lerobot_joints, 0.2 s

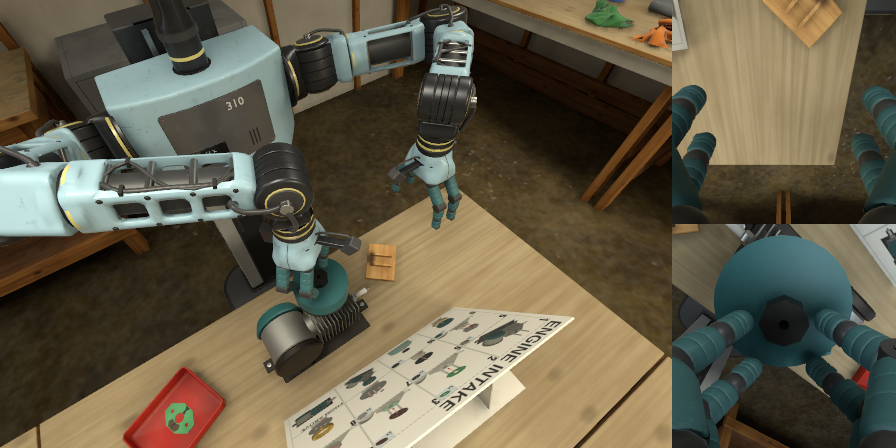R joints 122 16 -109 94 120 -79 118, 432 -7 231, 0 0 -100, 68 -74 0, 39, tips 19 -27 131, 19 27 131, -19 24 130, -19 -24 130. L joints 105 68 -92 118 100 -97 50, 411 267 215, 0 0 -100, -100 0 0, 100, tips 19 58 131, 19 -58 131, -19 -58 131, -19 58 131. Torso joints 653. Base. Camera 706 -87 723, -54 28 -79, 54 84 -7
{"right_j1.pos": 121.5, "right_j2.pos": 15.7, "right_j3.pos": -109.3, "right_j4.pos": 94.4, "right_j5.pos": 120.0, "right_j6.pos": -79.0, "right_j7.pos": 117.8, "right_grip.pos": 35, "right_thumb_x.pos": 18.6, "right_thumb_y.pos": -27.3, "right_thumb_z.pos": 131.3, "right_index_x.pos": 18.6, "right_index_y.pos": 27.5, "right_index_z.pos": 131.4, "right_middle_x.pos": -18.6, "right_middle_y.pos": 23.6, "right_middle_z.pos": 130.2, "right_ring_x.pos": -18.6, "right_ring_y.pos": -24.1, "right_ring_z.pos": 130.5, "left_j1.pos": 104.7, "left_j2.pos": 68.1, "left_j3.pos": -92.3, "left_j4.pos": 117.9, "left_j5.pos": 100.2, "left_j6.pos": -97.4, "left_j7.pos": 50.2, "left_grip.pos": 90, "left_thumb_x.pos": 19.0, "left_thumb_y.pos": 58.2, "left_thumb_z.pos": 131.1, "left_index_x.pos": 18.6, "left_index_y.pos": -58.0, "left_index_z.pos": 131.1, "left_middle_x.pos": -18.6, "left_middle_y.pos": -58.3, "left_middle_z.pos": 131.4, "left_ring_x.pos": -18.6, "left_ring_y.pos": 58.3, "left_ring_z.pos": 131.4, "t1.pos": 653.0, "forward.pos": 0.0, "left.pos": 0.0, "turn_left.pos": 0.0}

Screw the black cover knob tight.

{"right_j1.pos": 117.2, "right_j2.pos": 17.0, "right_j3.pos": -105.4, "right_j4.pos": 92.8, "right_j5.pos": 115.4, "right_j6.pos": -82.6, "right_j7.pos": 80.9, "right_grip.pos": 34, "right_thumb_x.pos": 18.7, "right_thumb_y.pos": -26.9, "right_thumb_z.pos": 131.3, "right_index_x.pos": 18.6, "right_index_y.pos": 26.9, "right_index_z.pos": 131.4, "right_middle_x.pos": -18.6, "right_middle_y.pos": 26.2, "right_middle_z.pos": 131.4, "right_ring_x.pos": -18.6, "right_ring_y.pos": -25.5, "right_ring_z.pos": 130.7, "left_j1.pos": 104.6, "left_j2.pos": 68.2, "left_j3.pos": -92.4, "left_j4.pos": 118.0, "left_j5.pos": 100.1, "left_j6.pos": -97.3, "left_j7.pos": 50.1, "left_grip.pos": 89, "left_thumb_x.pos": 19.0, "left_thumb_y.pos": 58.8, "left_thumb_z.pos": 131.1, "left_index_x.pos": 18.6, "left_index_y.pos": -58.8, "left_index_z.pos": 131.0, "left_middle_x.pos": -18.6, "left_middle_y.pos": -58.6, "left_middle_z.pos": 131.4, "left_ring_x.pos": -18.6, "left_ring_y.pos": 59.1, "left_ring_z.pos": 131.4, "t1.pos": 653.8, "forward.pos": 0.1, "left.pos": 0.0, "turn_left.pos": 0.0}
